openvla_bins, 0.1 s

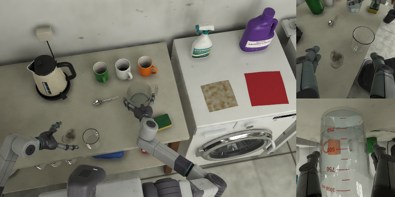R -46 0 1763, -20 -61 77, -98 19 -10, 126, tips 0 -75 146, 12 74 147, -12 74 147. L -383 177 1630, 54 -11 84, 64 69 -33, 126, tips 0 73 146, 12 -72 147, -12 -72 147. Camera 1663, 1 -44 -90

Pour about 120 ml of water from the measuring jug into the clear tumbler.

128 128 128 128 128 128 255 128 128 128 128 128 128 128 128 128 128 128 128 128 128 128 255 128 128 128 128 128 128 128 128 128
